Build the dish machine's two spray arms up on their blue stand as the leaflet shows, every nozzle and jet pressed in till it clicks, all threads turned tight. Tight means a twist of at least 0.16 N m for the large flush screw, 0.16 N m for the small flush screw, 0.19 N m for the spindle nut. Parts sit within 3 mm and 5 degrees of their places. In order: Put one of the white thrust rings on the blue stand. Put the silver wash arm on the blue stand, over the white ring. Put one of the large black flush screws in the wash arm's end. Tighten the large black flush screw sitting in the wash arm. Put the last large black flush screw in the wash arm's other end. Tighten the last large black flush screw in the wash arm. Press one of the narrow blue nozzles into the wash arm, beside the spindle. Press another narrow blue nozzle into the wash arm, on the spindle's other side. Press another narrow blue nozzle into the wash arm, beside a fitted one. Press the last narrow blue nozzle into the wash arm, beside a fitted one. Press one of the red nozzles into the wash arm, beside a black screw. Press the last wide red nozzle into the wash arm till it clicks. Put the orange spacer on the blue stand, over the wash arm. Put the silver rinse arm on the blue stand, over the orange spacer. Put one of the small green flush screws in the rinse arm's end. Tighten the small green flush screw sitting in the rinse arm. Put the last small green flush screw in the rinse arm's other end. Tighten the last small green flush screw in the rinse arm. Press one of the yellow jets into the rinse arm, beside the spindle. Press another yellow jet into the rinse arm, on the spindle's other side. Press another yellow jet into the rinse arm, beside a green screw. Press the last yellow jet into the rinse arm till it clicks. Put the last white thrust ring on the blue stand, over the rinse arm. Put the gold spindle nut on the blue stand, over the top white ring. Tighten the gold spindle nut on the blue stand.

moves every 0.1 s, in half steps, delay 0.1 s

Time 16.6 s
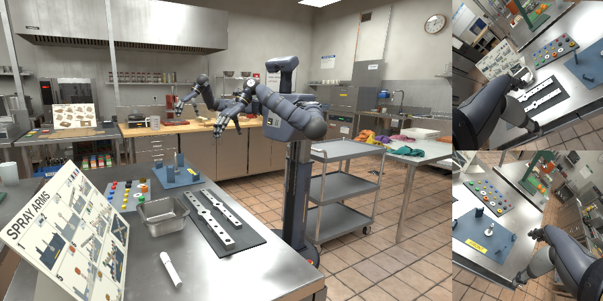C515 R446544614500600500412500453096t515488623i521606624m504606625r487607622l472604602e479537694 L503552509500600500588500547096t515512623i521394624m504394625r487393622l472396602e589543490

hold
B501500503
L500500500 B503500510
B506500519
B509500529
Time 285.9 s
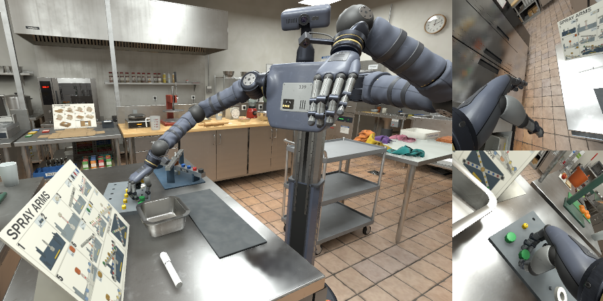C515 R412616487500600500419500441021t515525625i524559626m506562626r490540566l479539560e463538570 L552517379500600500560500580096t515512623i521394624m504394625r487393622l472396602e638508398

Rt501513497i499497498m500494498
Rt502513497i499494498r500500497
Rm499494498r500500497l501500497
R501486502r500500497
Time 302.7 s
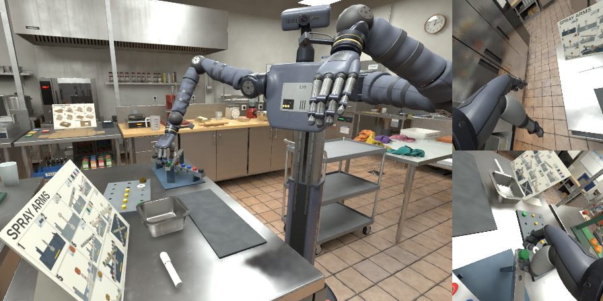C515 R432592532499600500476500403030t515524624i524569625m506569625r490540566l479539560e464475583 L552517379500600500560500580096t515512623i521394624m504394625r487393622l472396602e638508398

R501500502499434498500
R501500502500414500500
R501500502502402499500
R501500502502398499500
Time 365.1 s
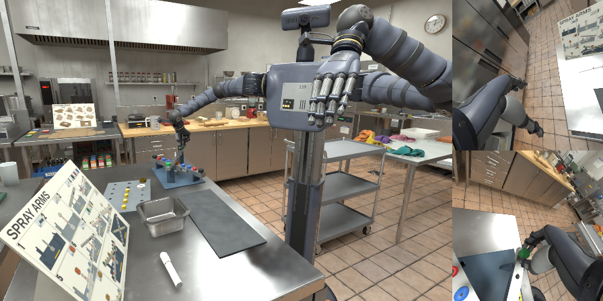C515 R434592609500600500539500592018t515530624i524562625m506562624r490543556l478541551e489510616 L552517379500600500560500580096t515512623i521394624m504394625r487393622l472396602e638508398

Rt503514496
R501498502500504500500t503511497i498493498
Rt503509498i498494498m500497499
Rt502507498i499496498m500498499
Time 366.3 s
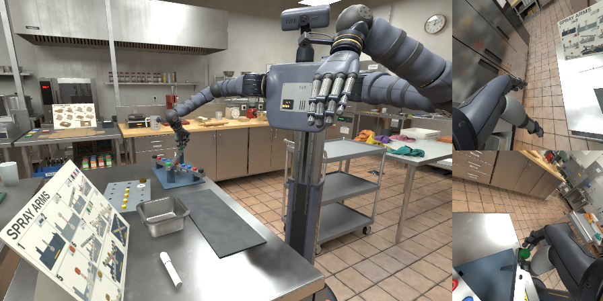C515 R434592610501600500518500598029t515524624i524568626m506568625r490542557l479540552e494506619 L552517379500600500560500580096t515512623i521394624m504394625r487393622l472396602e638508398

R502498499500404500500r500499507l500499503
R499500498498402501500l500500502
R497500500498402501500i499500500r500499505e568466523
R499500498498404501500l500500502
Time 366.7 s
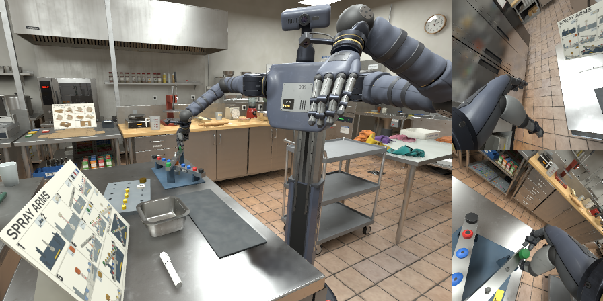C515 R434592609501600500439501579030t515524625i524569626m506569626r490540565l479539556e507499625 L552517379500600500560500580096t515512623i521394624m504394625r487393622l472396602e638508398

R500500500498404501500
R501500502498402501500l500500502
R500498500498402501500
R500498500497404502500l501500502
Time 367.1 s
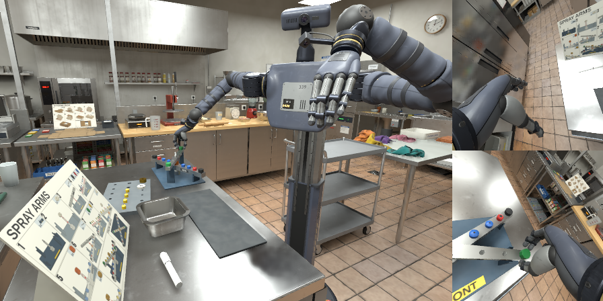C515 R434592609501600501404501527030t515524625i523569626m506569626r490540566l478539558e512488626 L552517379500600500560500580096t515512623i521394624m504394625r487393622l472396602e638508398

R497500500497404502500
R498500501498404501500
R498500501498404501500e436490471
R500502500497404500500
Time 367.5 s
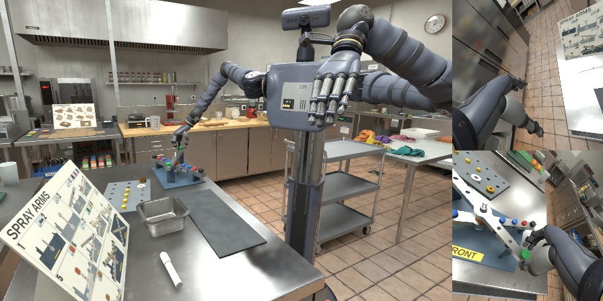C515 R434591609500600500415500447030t515524625i523569626m506569626r490540566l479539560e499480619 L552517379500600500560500580096t515512623i521394624m504394625r487393622l472396602e638508398

R503502500499404498500
R501500502500404500500
R500500500500404500500
R500500497499404498500
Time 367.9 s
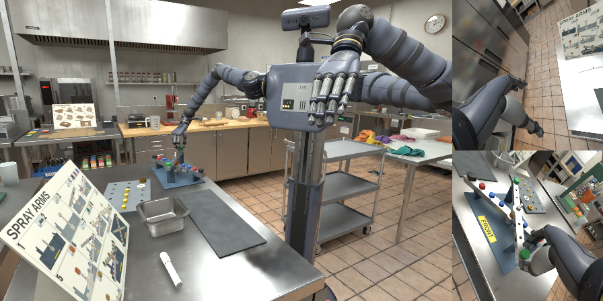C515 R434592609500600501464500407030t515524625i523569626m506569626r490540566l479539560e487487613 L552517379500600500560500580096t515512623i521394624m504394625r487393622l472396602e638508398

R500500497499404498500
R499500498499404498500
R500500500499404498500
R500500500499410498500
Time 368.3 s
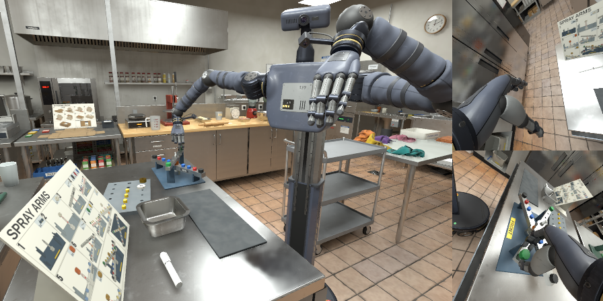C515 R434592609500600500536500407030t515524625i523569626m506569626r490540566l479539560e476496605 L552517379500600500560500580096t515512623i521394624m504394625r487393622l472396602e638508398

R500500500500442500500
R499500498500478500500
hold
hold
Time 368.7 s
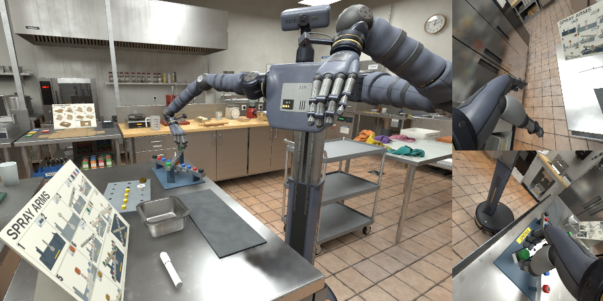C515 R434592609500600500566499425030t515524625i523569626m506569626r490540566l479539560e473498603 L552517379500600500560500580096t515512623i521394624m504394625r487393622l472396602e638508398

R500500497500502500500t500504500i500496500m500496500
R500500497500504500500t500506500i500495500m500494500
R499500498500504500500i500494500
R500500500500506500500t501504499i500499499m500499499
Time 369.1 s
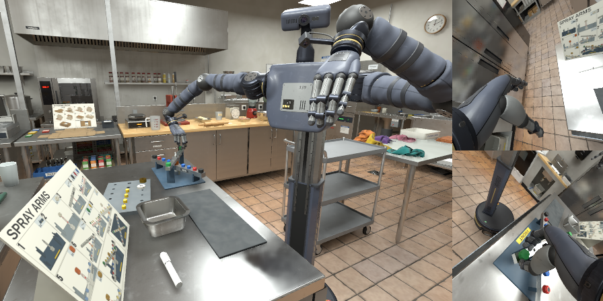C515 R434592609500600500565500424023t515527625i523566626m506565626r490540566l479539560e473498603 L552517379500600500560500580096t515512623i521394624m504394625r487393622l472396602e638508398

R502500499500508500500t501511497i500496499m500497498r500500498l500500498
R502500499500516500500t502519494i499494498m500494497r500500497l500500497
R502500499500550500500t502519494i499493498m500493497e522488521
R502500499500586500500t503520493i499492497m500493497r500500497l501500497
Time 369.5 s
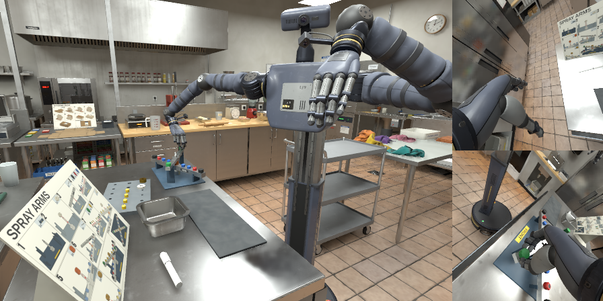C515 R434592609500600500556500417018t514530624i523563625m506562624r490540564l479539558e475497605 L552517379500600500560500580096t515512623i521394624m504394625r487393622l472396602e638508398

R502500499500602500500t503520493i499491497m499491497r500500497
R503498498500606500500t503520494l501501498
R502498496500606500500t503519494m500492497r500500497l500500498
R500498497500606500500t504519494m500493497l500500498
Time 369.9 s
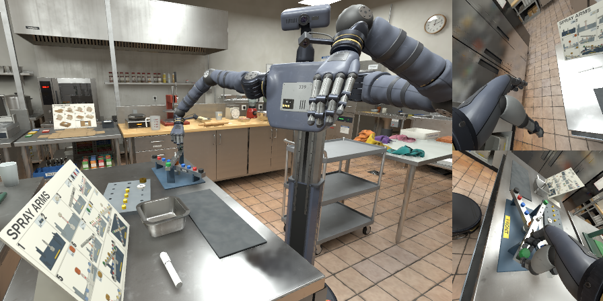C515 R434592609501600500474500403017t514530624i524562624m506561624r491540561l479540555e486487613 L552517379500600500560500580096t515512623i521394624m504394625r487393622l472396602e638508398

R500498497500606500500t504518494i499493498r500500497l500500498
R500498497501606502500t504516495i499494498m500494498l500501498
R499498498501606502500m500495498r499501498
R499498498501606502500t503515496i499494499l500501499
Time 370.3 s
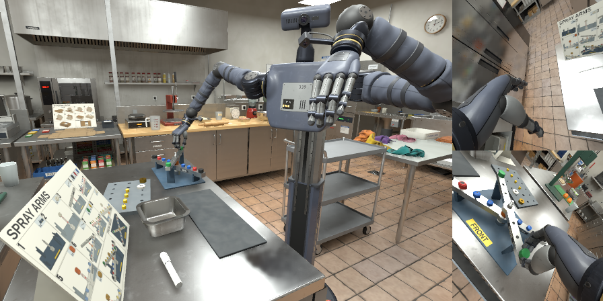C515 R434592609500600500418501443017t514530624i524562624m506562624r491540558l479540552e499480619 L552517379500600500560500580096t515512623i521394624m504394625r487393622l472396602e638508398

R500498497500604500500t503514496l500501499
R503500498500602500500r500501499e581566539
R502500499500604500500t503513496i499495498m500495498l500501499
R500500500500606500500t503512497m500496499r500502499
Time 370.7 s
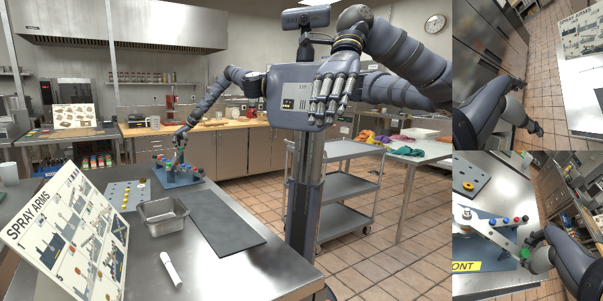C515 R434592609500600500404500527017t514530624i524563625m506562624r490541557l478541551e514492627 L552517379500600500560500580096t515512623i521394624m504394625r487393622l472396602e638508398

R499500498500606500500t503511497
R499500498502606499500t503512497
R500500500502606499500m499495498
R500500500502606499500
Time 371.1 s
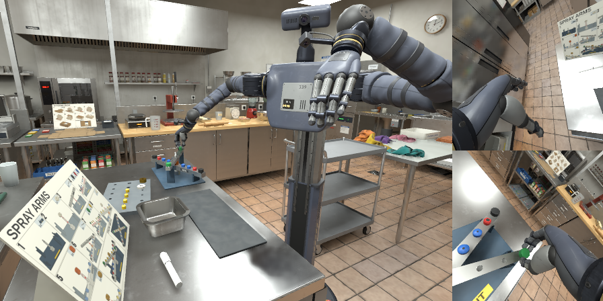C515 R434592609500600499443501582018t515530624i524563625m506562625r490542556l478542551e507504625 L552517379500600500560500580096t515512623i521394624m504394625r487393622l472396602e638508398

R500500500502606499500
R501500502502606499500
R501500502500606497500
R502498499500602497500
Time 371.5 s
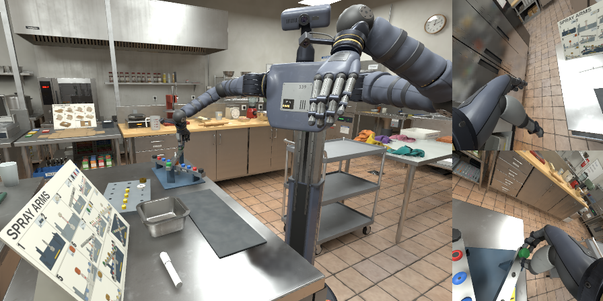C515 R434592609500600500518500598017t515530624i524563625m505562624r490542556l478542551e492510618 L552517379500600500560500580096t515512623i521394624m504394625r487393622l472396602e638508398

R500498500502568499500
hold
hold
hold
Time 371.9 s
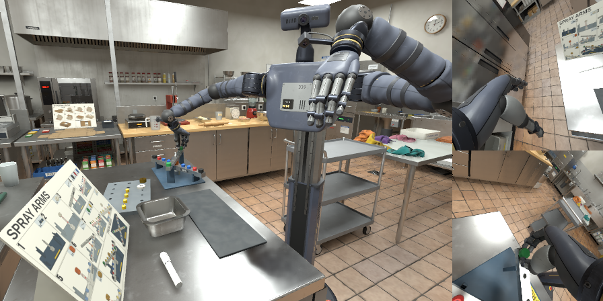C515 R434592609500600500555500583017t515530624i524563625m505562624r490542556l478542551e487511614 L552517379500600500560500580096t515512623i521394624m504394625r487393622l472396602e638508398

hold
hold
Rt501507498i499496499m500498499
R501498502500498500500t500501500i500499500m500499500
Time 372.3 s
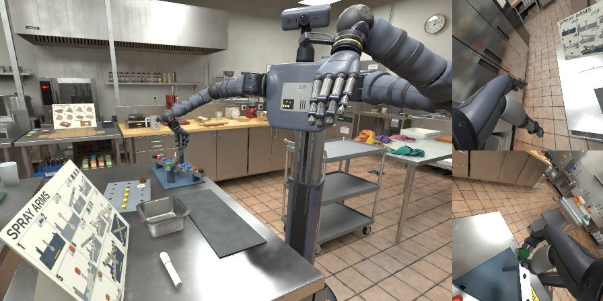C515 R434592609500600500555500584017t515530624i524563625m505562624r490542556l478542551e487511614 L552517379500600500560500580096t515512623i521394624m504394625r487393622l472396602e638508398

R503498500500494500500t500499500i500501500m500501500
R502500499500486500500t500498500i500503500m500503500
R500500500500452500500t500497500i500504500m500504500
R498500501498414501500t500497500i500504500m500504500e547486528
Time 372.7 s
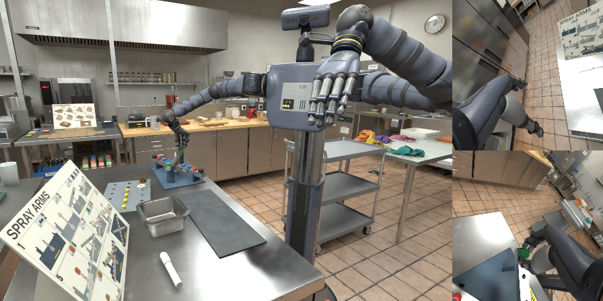C515 R434592609500600500546500589022t515528624i524565625m505563625r490542556l478542551e489509616 L552517379500600500560500580096t515512623i521394624m504394625r487393622l472396602e638508398

R501500502498398501500t500497500i500502500m500503500r500500501l500500501
R502498499500396500500m500503500r500500503l500498504
R502498499500396500500r500499503l500499503e571468531
R499500498498396501500i500501501m501502501r500498507l501498505
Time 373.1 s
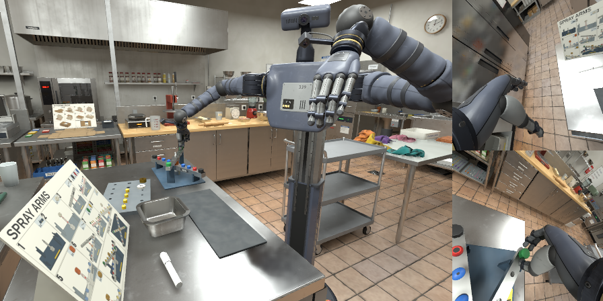C515 R434592609501600500463500593028t515525624i524568625m505568625r490542559l478540554e502504623 L552517379500600500560500580096t515512623i521394624m504394625r487393622l472396602e638508398

R497500500498396501500l500500503
R499498498498396501500i500501500r500500504l500500503
R500498500498396501500r500500502l500500502
R500500500498396501500r500500502
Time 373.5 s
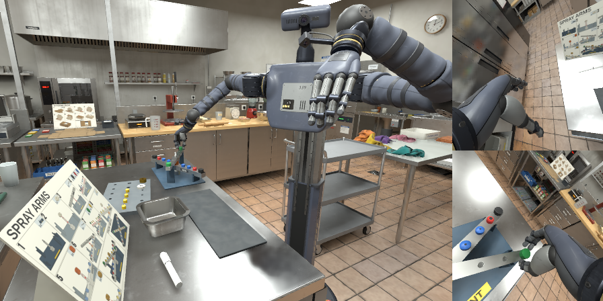C515 R434592609501600500408501540030t515525624i524569625m506569626r490541564l478540557e513493626 L552517379500600500560500580096t515512623i521394624m504394625r487393622l472396602e638508398

R500500500498394501500
R497500500498394501500l501500501
R497500500497396502500r500500501
R499500498496398501500e431492470
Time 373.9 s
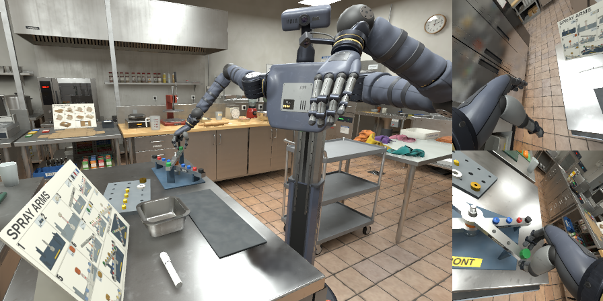C515 R434592609500600501408500462030t515525624i524569625m506569626r490540566l479540559e502480620 L552517379500600500560500580096t515512623i521394624m504394625r487393622l472396602e638508398

R501500502497396500500l500499501
R504500502500396500500
R501500502500396500500
R500500500499398498500
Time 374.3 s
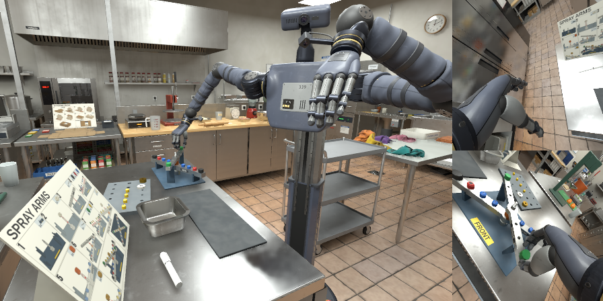C515 R434592609500600500453500412030t515525624i524569625m506569626r490540566l479539559e489485614 L552517379500600500560500580096t515512623i521394624m504394625r487393622l472396602e638508398

R499502498499398498500
R499502498499396498500
R499500498500396500500
R500500500500404500500
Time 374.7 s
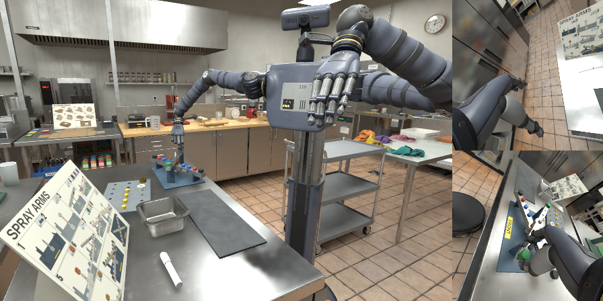C515 R434592609500600500530500405030t515525624i524569625m506569626r490540566l479539560e476495606 L552517379500600500560500580096t515512623i521394624m504394625r487393622l472396602e638508398

R500500500499440498500
hold
hold
hold
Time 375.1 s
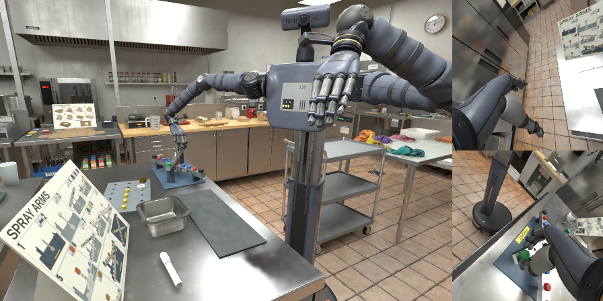C515 R435592609501600500562499422030t515524624i524569625m506569626r490540566l479539560e473498603 L552517379500600500560500580096t515512623i521394624m504394625r487393622l472396602e638508398

hold
R499500498
R498498497
hold
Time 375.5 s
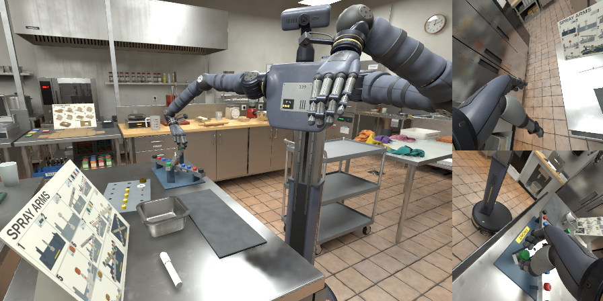C515 R434592609501600500562499421030t515524624i524569625m506569626r490540566l479539560e473498603 L552517379500600500560500580096t515512623i521394624m504394625r487393622l472396602e638508398

hold
hold
R501502502t500505500i500496500m500494500
R500502503501502502500
R498502501501504502500t500505500i500496500m500494500
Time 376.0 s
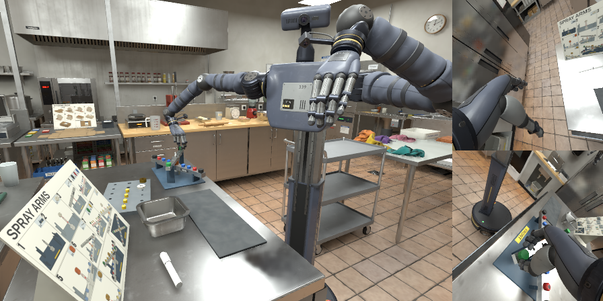C515 R434592609500600500561500421024t515527625i524567625m506565626r490540566l479539560e473498603 L552517379500600500560500580096t515512623i521394624m504394625r487393622l472396602e638508398

R500500500500506500500t500499500i500496500
R502500499500508500500t500504499i500499500m500498499
R502500499500516500500t501512497i499497499m500495498r500500497l500501498
R500500500500548500500i499497499l501500497e521488520
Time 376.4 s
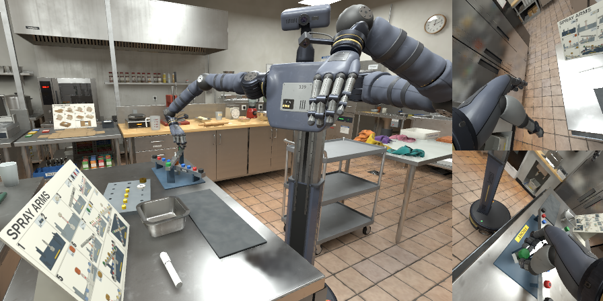C515 R434592609500600500557500418020t515528624i524564625m506562625r490540566l479539560e474497603 L552517379500600500560500580096t515512623i521394624m504394625r487393622l472396602e638508398

R500498500500584500500t501509498i499498500m500497499r500500497l501501497
R502498499500602500500t501509497i500497499m499496498r500500497l501501498
R503498500500604500500t502510497r500500497l501500498
R502498499500604500500t502511497i499496498l500500498
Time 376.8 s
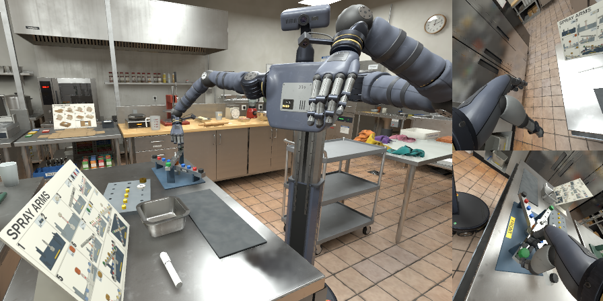C515 R434592609501600500498500400018t514530624i524564625m506561625r490540562l479540556e483490611 L552517379500600500560500580096t515512623i521394624m504394625r487393622l472396602e638508398

R502498499500604500500t503513497i499495499m500495498r500500497l500500498
R500498497501604502500t503516495i499494498l500500498
R500498497501606502500t504517495i499493498m500494497r500501497l500501498
R500498497500606503500t504518495i499492498m500492498l500501498
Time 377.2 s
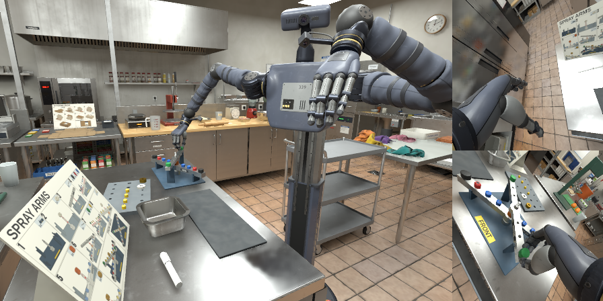C515 R434592610501600500421501438017t514530624i524563625m506561624r490540559l479540553e496481617 L552517379500600500560500580096t515512623i521394624m504394625r487393622l472396602e638508398

R499498498500604503500t504517495r500501498l500501498
R500498497500600500500m500493497e587542541
R502498496500600497500t503514496i499494498m500495497r499501499l500501499e566558532
R499500496500602500500t503512497m500495498r499501499e537566521
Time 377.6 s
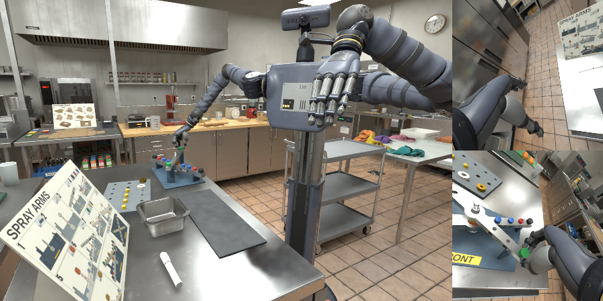C515 R434592610501600500400501501017t514530624i524563625m506560625r490541557l478541551e512488625 L552517379500600500560500580096t515512623i521394624m504394625r487393622l472396602e638508398

R498500497501602502500t503511497i499495498m500495498
R498498497502604499500i499495499r500501499
R498498497502604499500
R499500498502604499500
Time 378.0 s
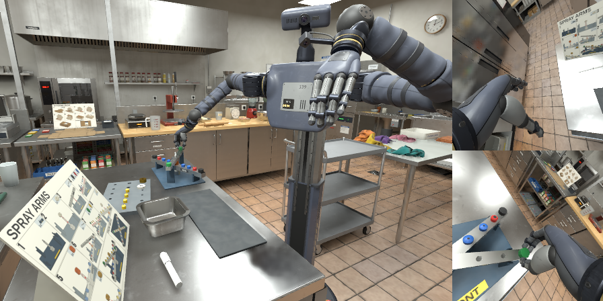C515 R434593609500600499437501578017t515530624i524564625m506561625r490542556l478542551e508500625 L552517379500600500560500580096t515512623i521394624m504394625r487393622l472396602e638508398

R497500500502604499500e431544475
R497498500502604499500
R498498501502604499500t503510498m499496499
R498500501502604499500
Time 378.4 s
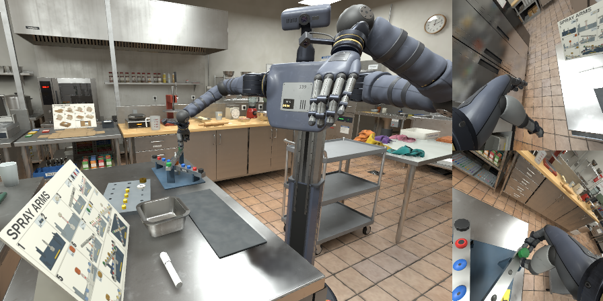C515 R434593609500600499500501600017t515530624i524564625m506561625r490543556l478542551e494508619 L552517379500600500560500580096t515512623i521394624m504394625r487393622l472396602e638508398

R498500501502600499500m500497499e442522465
R498498501502566499500t502510498i499496499
R498498501500526500500t502509498i499497499m500498499
Rt502507498
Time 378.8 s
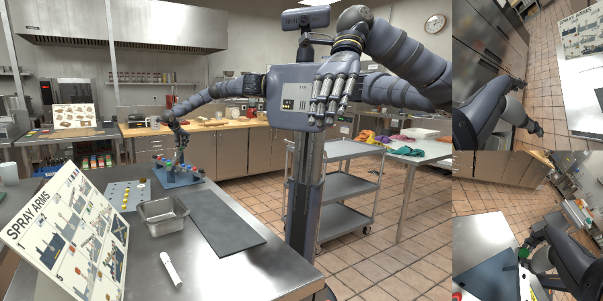C515 R434593609500600500555500583017t515530624i523564625m506561625r490543556l478542551e487510614 L552517379500600500560500580096t515512623i521394624m504394625r487393622l472396602e638508398

Rt503506498i500498499m500498499
Rt502505499m500499499r500500501
R500500500502498499500t501502500i500499500m500499500r500500501
Rt499500500i500501500m500501500r500500499
